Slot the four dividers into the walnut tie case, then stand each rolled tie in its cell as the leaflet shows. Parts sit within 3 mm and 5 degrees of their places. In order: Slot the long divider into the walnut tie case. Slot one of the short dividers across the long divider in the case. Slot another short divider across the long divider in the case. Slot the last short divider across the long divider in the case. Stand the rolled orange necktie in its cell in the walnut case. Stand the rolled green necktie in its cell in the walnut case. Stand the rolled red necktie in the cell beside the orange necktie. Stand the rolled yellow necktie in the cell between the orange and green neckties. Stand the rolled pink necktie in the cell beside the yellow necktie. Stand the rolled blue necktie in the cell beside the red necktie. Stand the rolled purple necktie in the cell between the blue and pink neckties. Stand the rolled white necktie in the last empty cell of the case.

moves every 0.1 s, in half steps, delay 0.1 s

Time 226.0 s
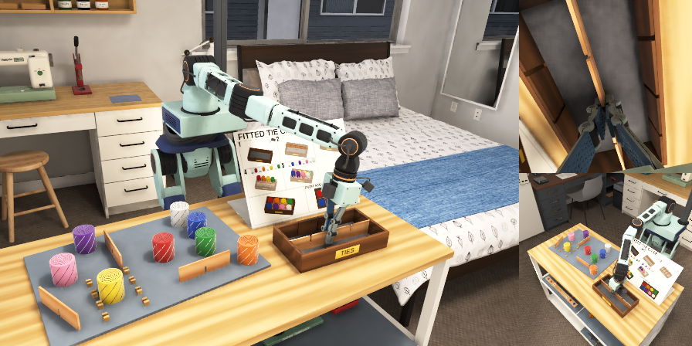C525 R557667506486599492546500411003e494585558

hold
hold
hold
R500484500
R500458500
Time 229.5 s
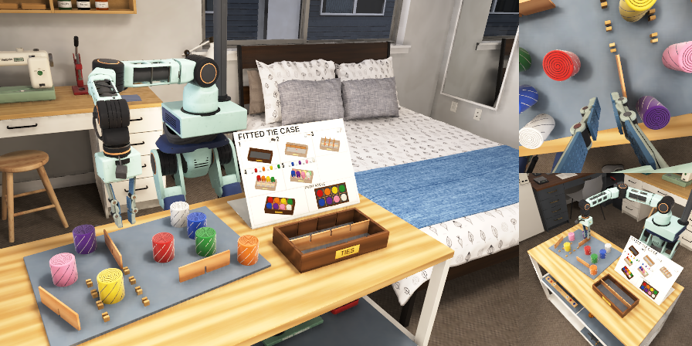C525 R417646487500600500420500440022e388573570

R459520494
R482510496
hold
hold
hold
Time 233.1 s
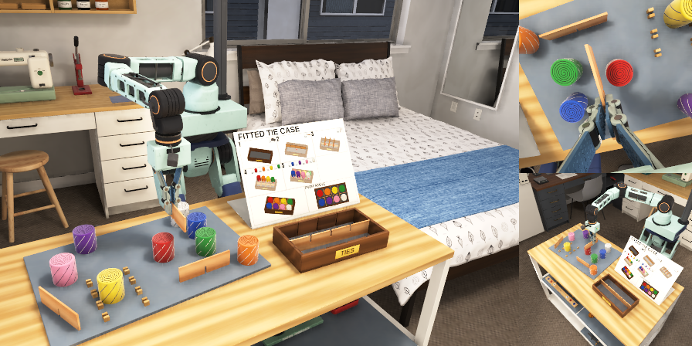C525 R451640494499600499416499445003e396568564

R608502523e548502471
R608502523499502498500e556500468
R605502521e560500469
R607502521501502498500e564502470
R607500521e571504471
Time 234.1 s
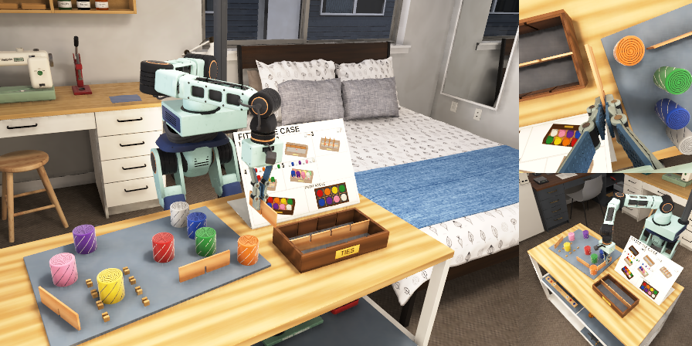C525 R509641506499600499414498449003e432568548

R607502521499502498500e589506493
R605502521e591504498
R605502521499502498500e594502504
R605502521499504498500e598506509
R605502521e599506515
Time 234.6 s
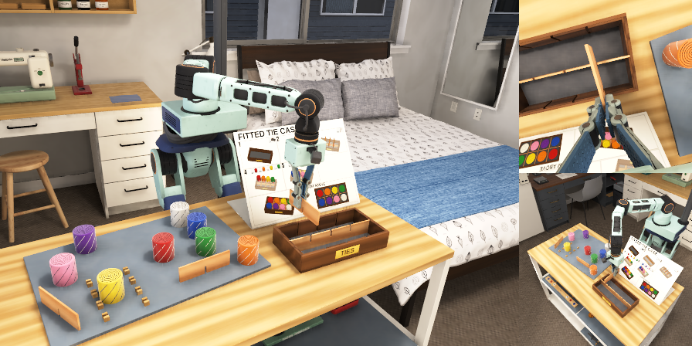C525 R538642512499600500413499451003e458569547

R605506521498502499500e603510522
R603512520498502499500e599516529
R599520521498502499500e603518536
R574534515498502499500e579524533
R543540507
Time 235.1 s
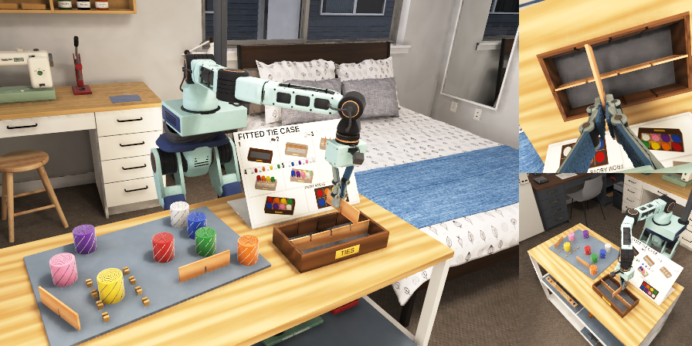C525 R567644518499600501412500453003e487573554

R518526499
R504508499
hold
hold
R500506500
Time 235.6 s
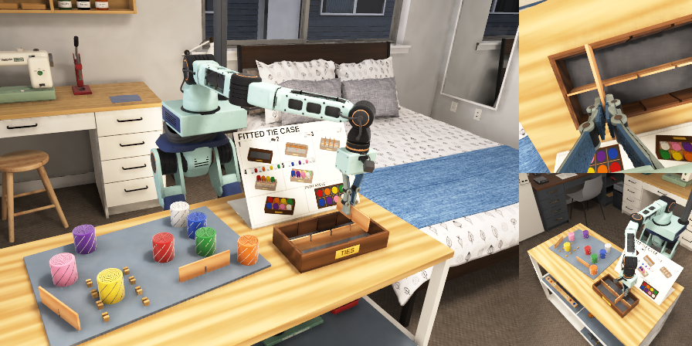C525 R572650519500600499411500454003e493576557

R501512502
R501512502
R500508500
hold
hold
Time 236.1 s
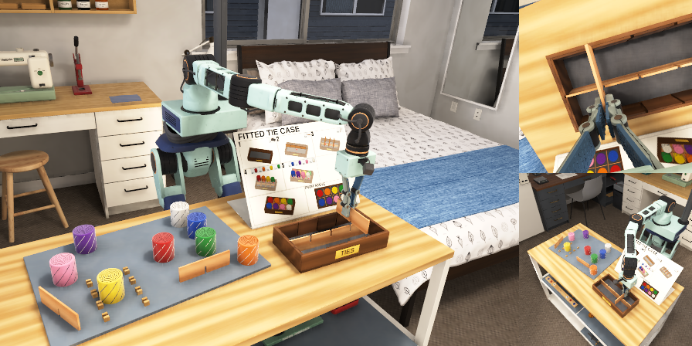C525 R572652519500600499411500454003e493577557

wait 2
R502502501
R502504501
R500508500
R499512498
R500512500
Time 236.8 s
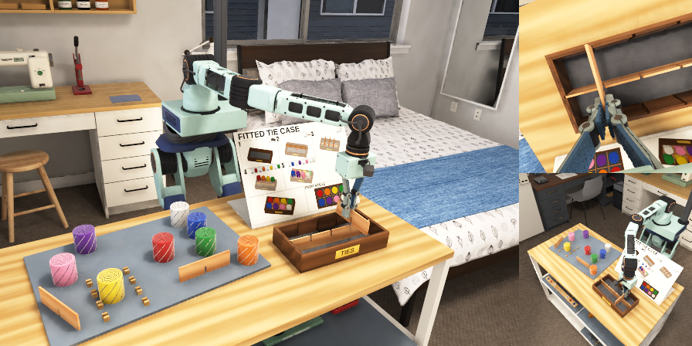C525 R573653519500600499411500454003e493578558

R500510500
R500506500
hold
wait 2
R500502500
R500506500
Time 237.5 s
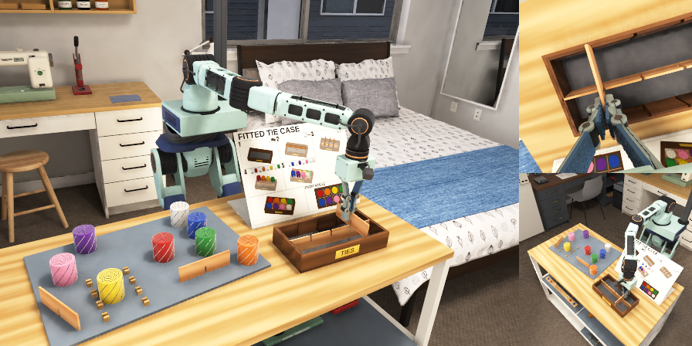C525 R573655519500600499411500454003e494579558

R500510500
R500512500
R500510500
R500510500
R500510500
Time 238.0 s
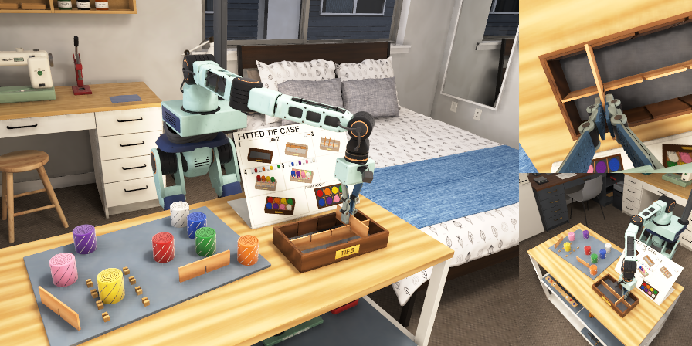C525 R573658519500600499411500454003e494580558

R500510500
R500510500
R500510500
R500512500
R501514502
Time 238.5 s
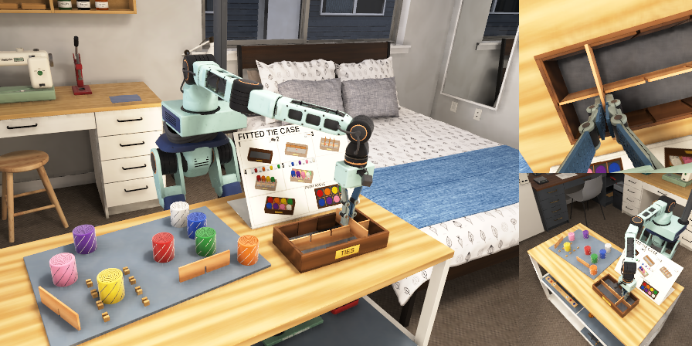C525 R573660519500600499411500454003e494581558

R500510500
R500508500
R500510500
R500510500
R500510500
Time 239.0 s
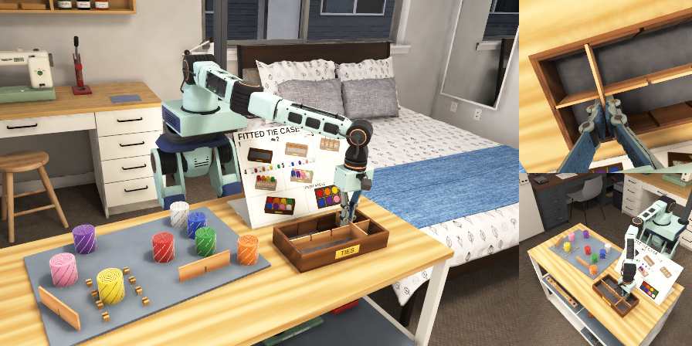C525 R573663519500600500411500454003e494582558

R500510500
R500508500
hold
hold
R500504500500500500512
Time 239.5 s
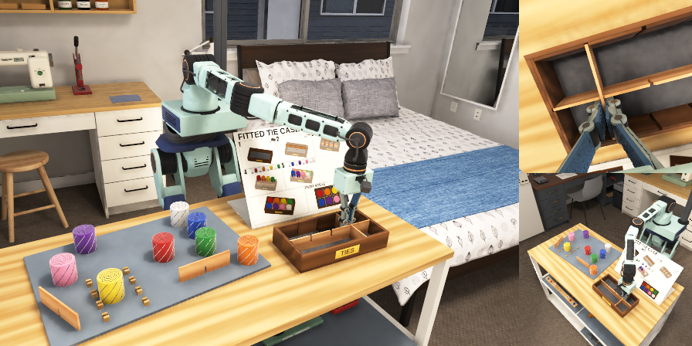C525 R573665519500600499411500454003e495583558

hold
hold
hold
R500492500
R500470500
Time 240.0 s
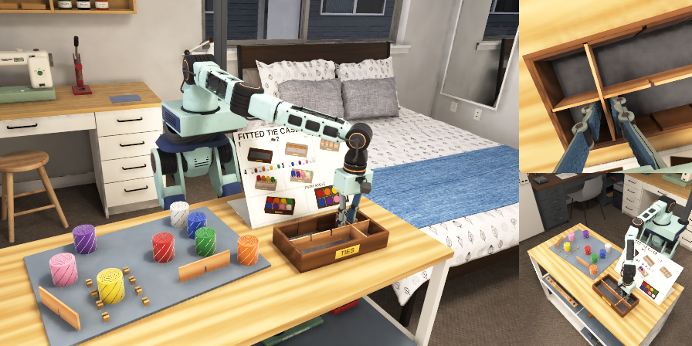C525 R573665519500600500411500454018e495584558

R498442499e492474494
R485418492e477466485
R469414484500502500504
R454434477500510500500
R445460473501518502500
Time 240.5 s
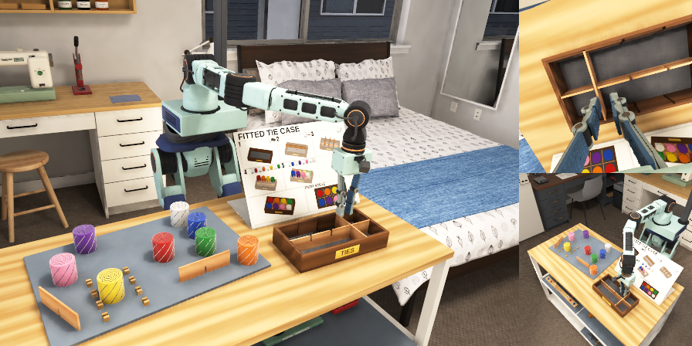C525 R568648517500600499411500455022e489576556

R447482473502528501500
R449490470502534499500
R437496467500538500500e445498482
R426500462500538500500e441500481
R419502460502536499500e433500483
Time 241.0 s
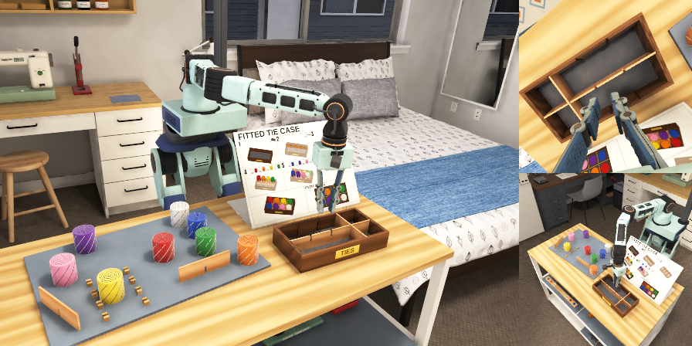C525 R550644507500600499401500487022e472571549

R416502456502536499500e434498487
R413502455500538500500e437498488
R413502455501538502500e440498493
R416500456501536502500e445500496
R413504455500538500500e445502496
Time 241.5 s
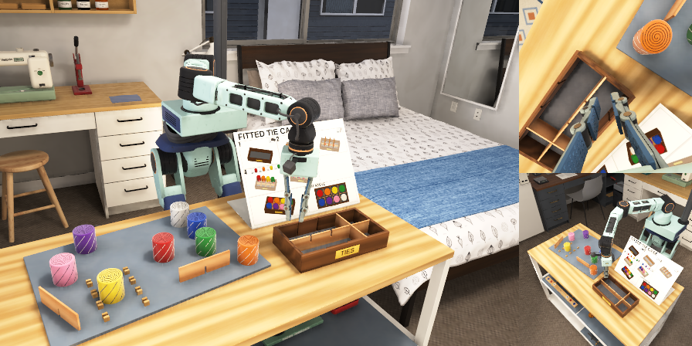C525 R529644497500600499402500518022e458571547

R415504454500538500500e448500499
R415502454500536500500e454500500
R413502455501538502500e461504500
R414502457501538502500
R418502458500538500500
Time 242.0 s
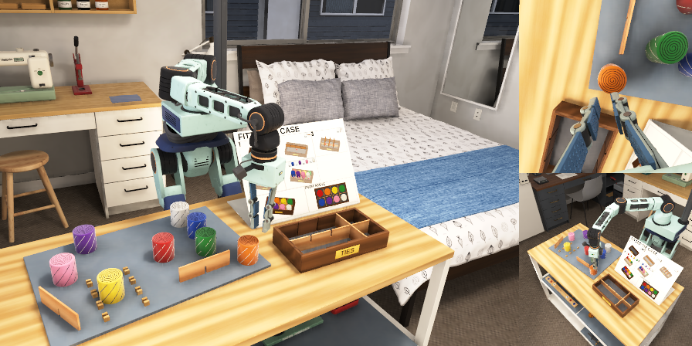C525 R506645484500600500414500552022e444571546

R425504460500536500500
R437502467500536500500
R450504474500536500500e484504502
R450504474498532501500e485508500
R445508471499524502500e488514501
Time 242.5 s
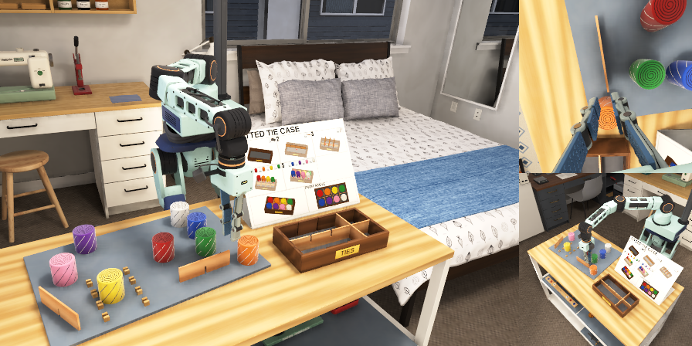C525 R488646475500600500436500577022e437571547

R447516473500512500500e492514500
R459524478
R476516488
hold
hold
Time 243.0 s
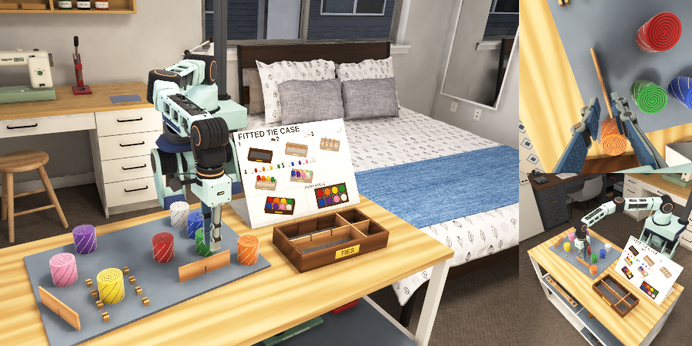C525 R477649470501600500443500582022e435575547

hold
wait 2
R502498499
hold
R502500499
hold
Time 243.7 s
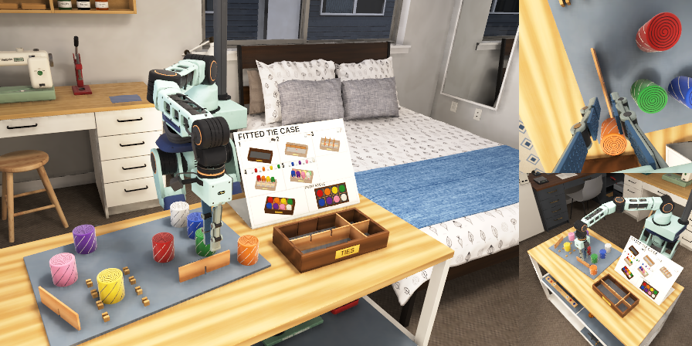C525 R478649470500600500443500582022e435574547

hold
R500504500
R500518500
R499536498
R499550498
R500556500
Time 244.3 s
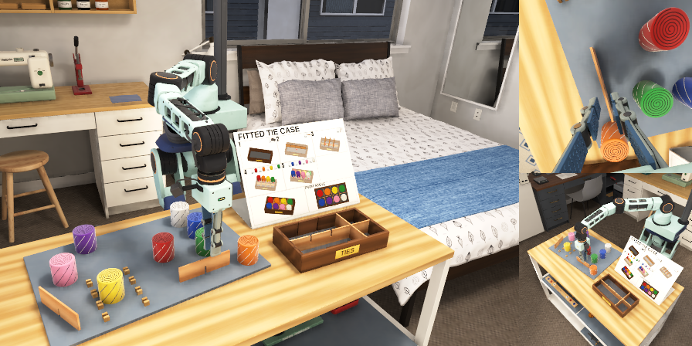C525 R478655470500600500443500582022e436576547

R500548500
R500540500
R500522500
hold
hold
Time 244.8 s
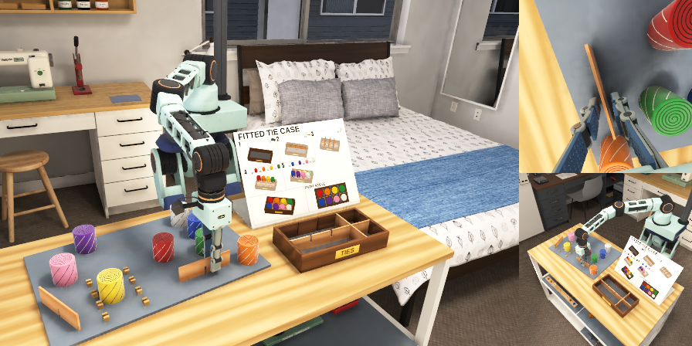C525 R478665470500600500443500582022e437582547

R500498500500500500478
hold
R500500500
hold
hold
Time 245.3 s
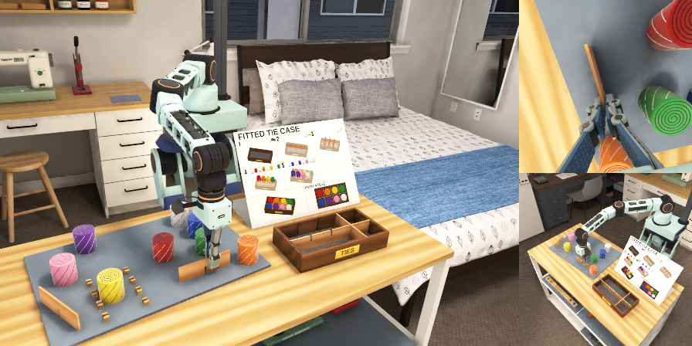C525 R478664470500600500443500582003e437582547

hold
hold
hold
R500472500e498490499
R500440500e492474500
R504412501e494458502
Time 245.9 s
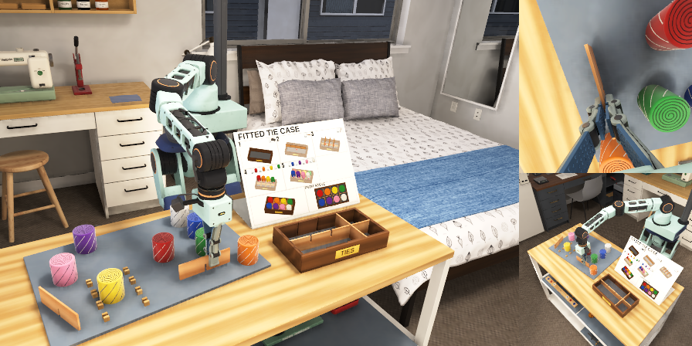C525 R478658470500600500443500582003e436579547

R512404507500498500500e498452501
R531420516501492502500e508456500
R551452528502484501500e515476500
R557476528502474499500
R550488526500466500500
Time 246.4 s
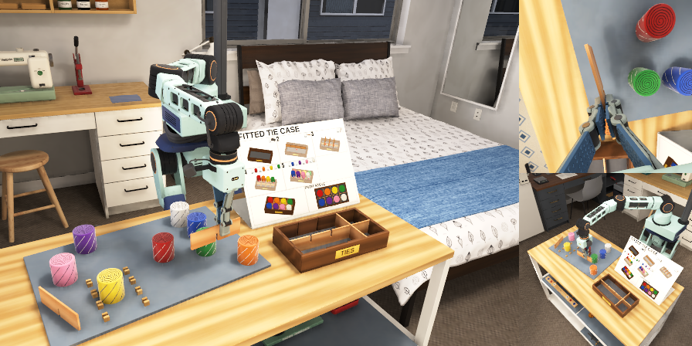C525 R486641474500600500436500577003e437570547

R550494526500464500500
R560498531502462499500
R568502536502462499500e524504498
R570502537500462500500e526506497
R572502538499462498500e528502497
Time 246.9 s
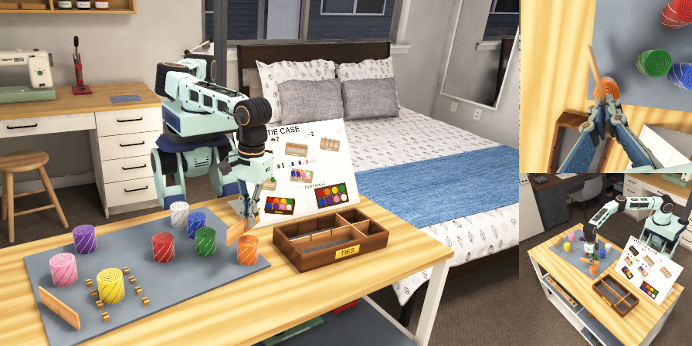C525 R502640482500600500413500550003e442569547

R572502537499462498500e531500498
R572502537502462499500e539502500
R572504538502464499500e545504498
R572504538500464500500e542504501
R572502537498462501500e544502503
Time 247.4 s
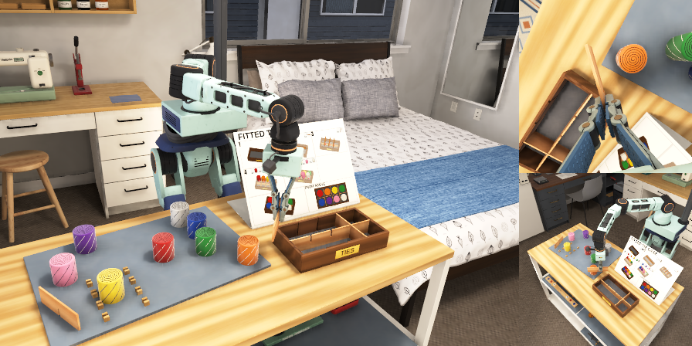C525 R522641493500600501401500516003e451569546

R572500537500462500500e549504504
R572502537499462498500
R567504534499462498500
R558502530500462500500
R546504525500462500500
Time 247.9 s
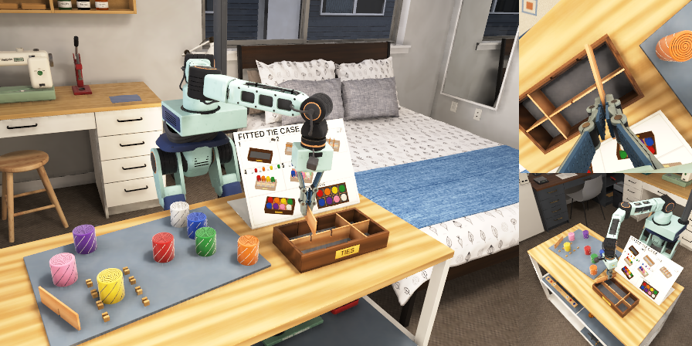C525 R541642502500600500402500480003e464570548

R539506523500464500500e531508506
R546510523499470498500e535512507
R555518527500478500500e542518511
R550530526500488500500
R536540519
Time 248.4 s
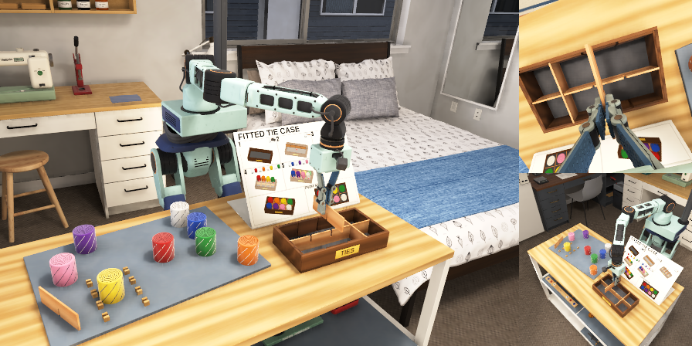C525 R554645509499600500411500454003e475573550

R517530510
hold
hold
hold
R500506500
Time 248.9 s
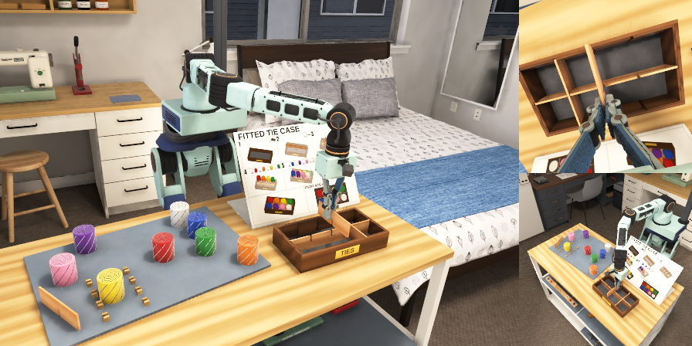C525 R557650511500600500411500454003e479575551

R500512500
R498512501
R499508502
hold
R500502500
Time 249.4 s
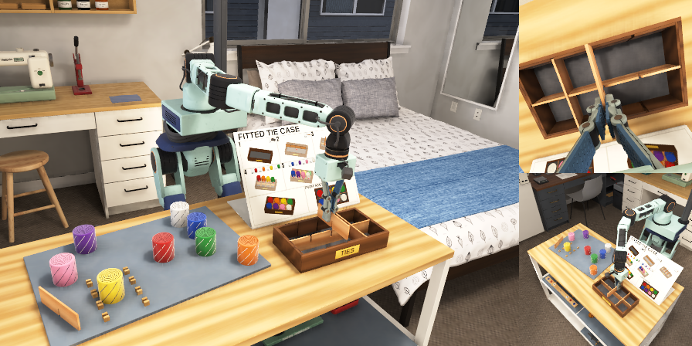C525 R557652511500600500411500454003e479576551

hold
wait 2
R500504500
R500510500
R500512500
R500512500
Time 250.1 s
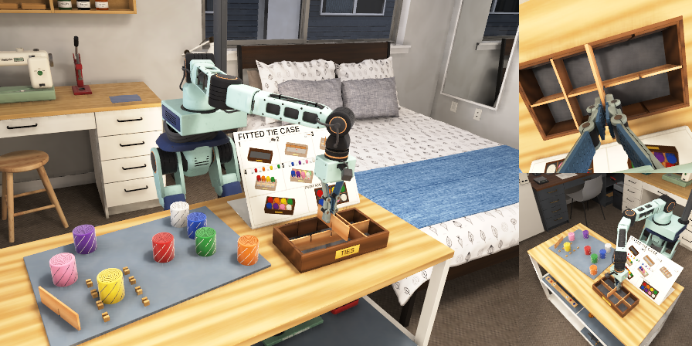C525 R557653511500600500411500454003e479577551

R500510500
hold
hold
hold
R500504500
R500508500
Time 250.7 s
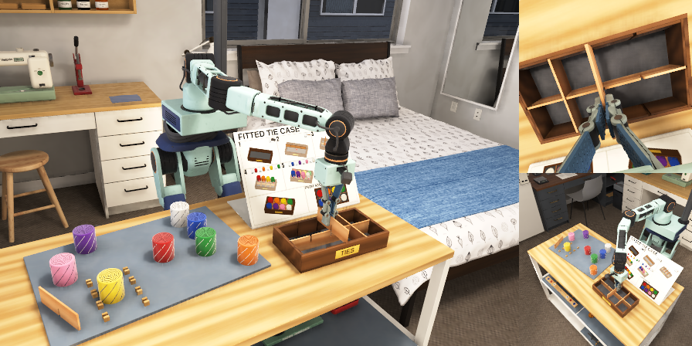C525 R557655511500600500411500454003e479578551

R500510500
R500510500
R500510500
R500512500
R500510500
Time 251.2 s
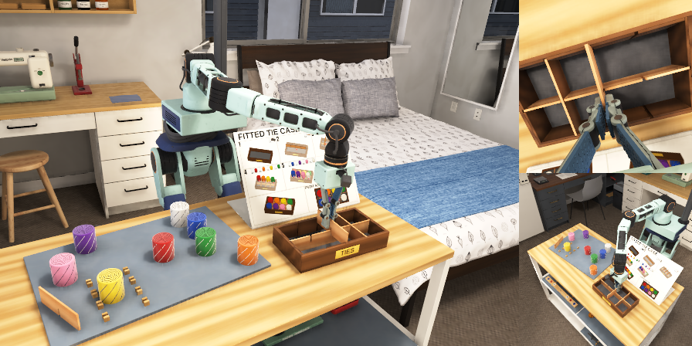C525 R557657511500600500411500454003e479579551

R500510500
R500510500
R500512500
R500512500
R500510500
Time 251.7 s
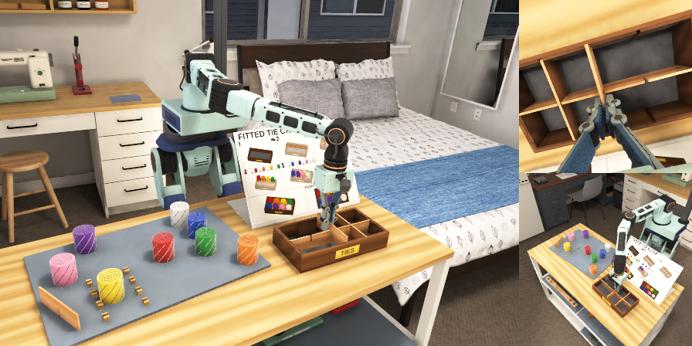C525 R557660511500600500411500454003e479580551

R500510500
R500510500
R500510500
R500510500
R500510500e500512500
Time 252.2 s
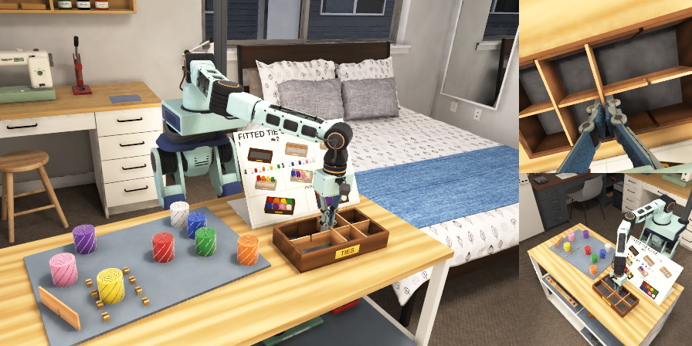C525 R557663511500600500411500454003e479581551

R500510500
R500506500
hold
hold
R500504500500500500512
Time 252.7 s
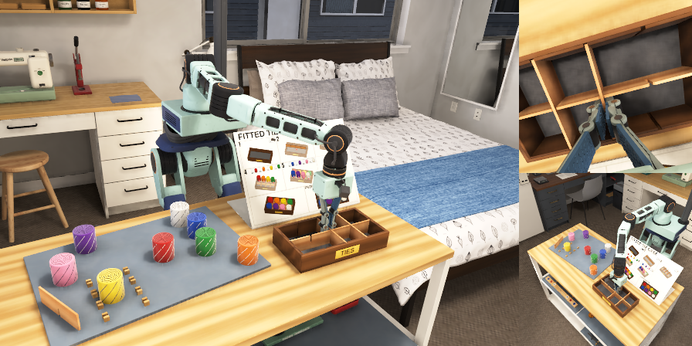C525 R557665511500600500411500454003e480583551

hold
hold
hold
R500492500
R500468500
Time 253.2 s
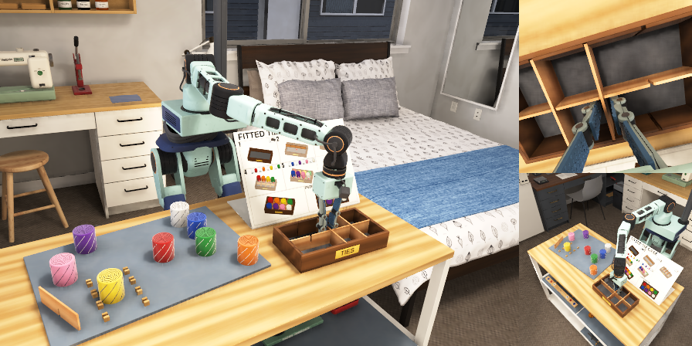C525 R557665511500600500411500454018e480583551

R498440499
R483416492e479460491
R462414481500498500504
R433436468500492500500
R413464461501486502500e429482484
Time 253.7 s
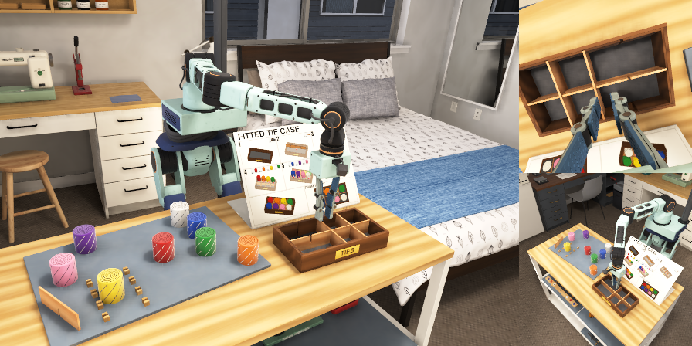C525 R551647508500600499412500452022e474574550

R405486455502484501500e427492489
R403498454502484499500e428500488
R398502453500484500500e427502491
R401504456500486500500e431500496
R401506454501486502500e436502501
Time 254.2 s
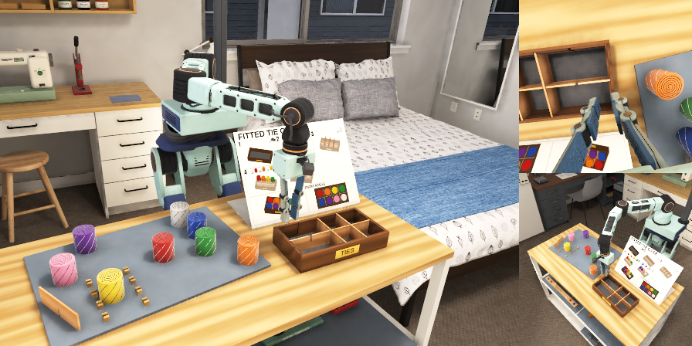C525 R525644496500600500420500440022e454572546

R403504454501486502500e441504503
R402504452500486500500e449504501
R400508452500486500500e448504506
R401506454501486502500e458504505
R401504454501486502500e459504509
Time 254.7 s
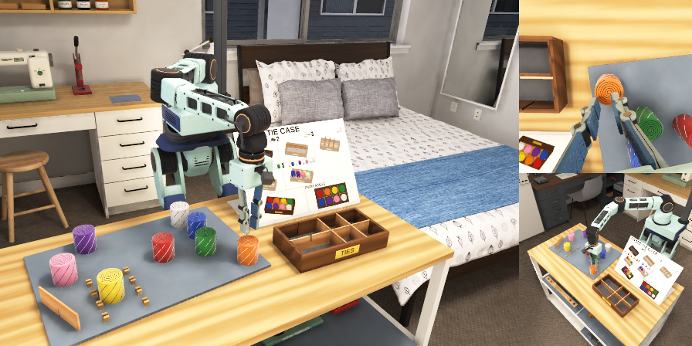C525 R498646484500600500429500430022e438573547

R401504454500486500500e466504505
R401506454500486500500e472504505
R403506454498486501500e476508504
R406504457498486501500e482506503
R422504465499490502500e494502502
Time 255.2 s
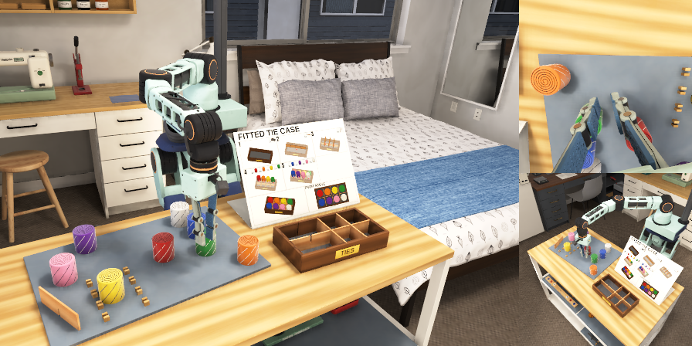C525 R469647470501600500440501420022e428575548

R441504472499492502500e500504500
R471502485
hold
hold
hold
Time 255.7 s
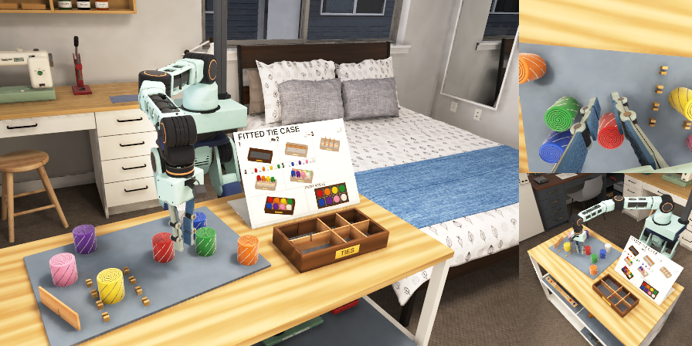C525 R461648466500600500443500418022e429575548

hold
B500498500
B500493500
B500489500
B500485500
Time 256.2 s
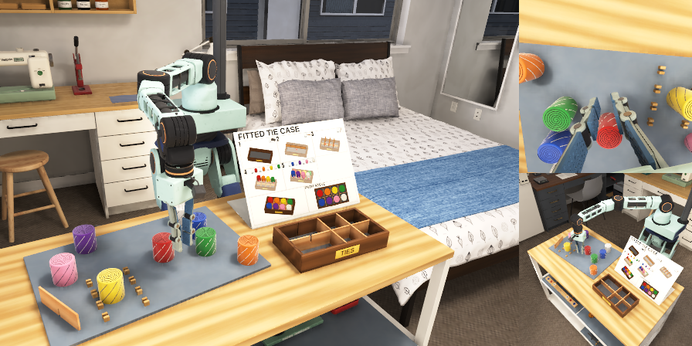C525 R460648465500600500443500418022e428575548

B500481500
B500477500
B500474500
B499471500
B499469500
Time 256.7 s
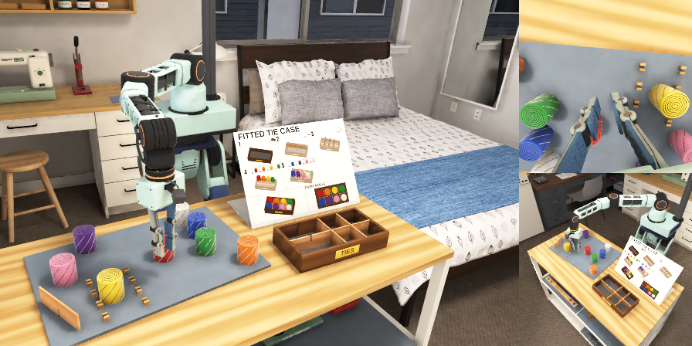C525 R449648459500600500443500418022e418575542

B500466500
B500465500
B500463500
B499462500
B499462500
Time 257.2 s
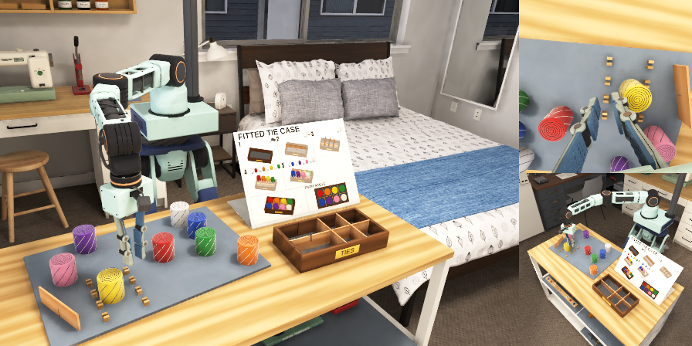C525 R431648449500600500443500418022e398575531

B500462500
B500463500
B500464500
B499465500
B499466500
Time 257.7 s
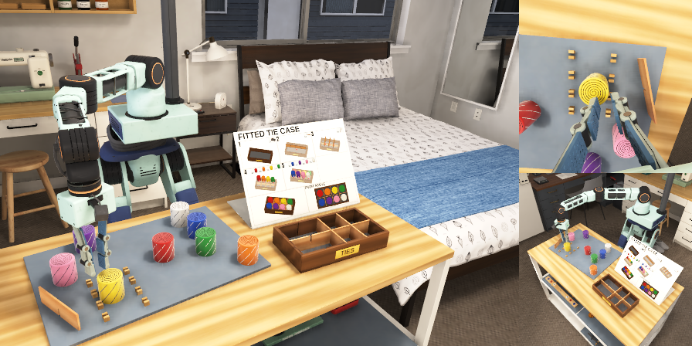C525 R415648440500600500443500418022e384575523

B500469500
B500472500
B500475500
B500478500
B500482500
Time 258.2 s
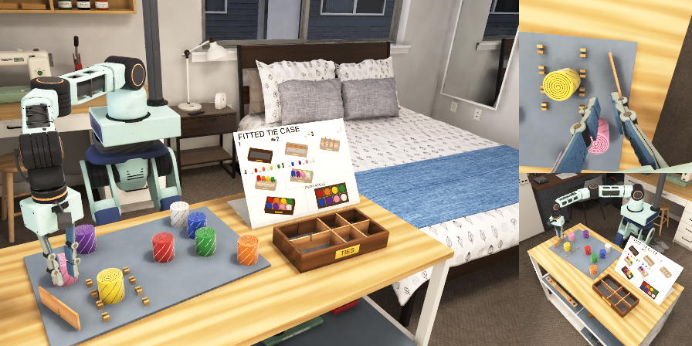C525 R401648432500600500443500418022e370575514

B500486500
B500490500
B500494500
hold
hold
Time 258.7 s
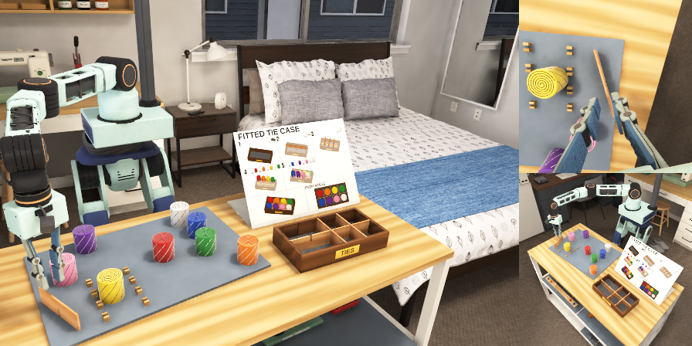C525 R396648429500600500443500418022e364575511

R496520499
R493542498
R493556498
R498558501
R500552500
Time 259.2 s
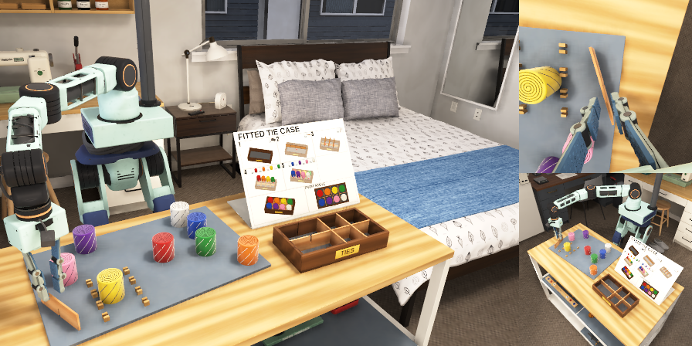C525 R395657429500600500443500418022e365579511

R500544500
R500524500
R500508500
hold
R500500500500500500478
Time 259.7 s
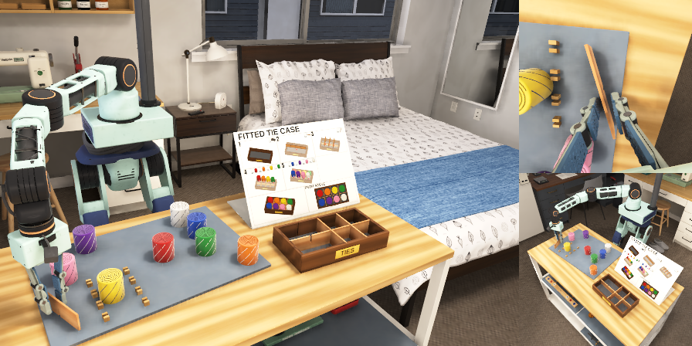C525 R395664429500600500443500418022e366583511

hold
hold
hold
hold
hold
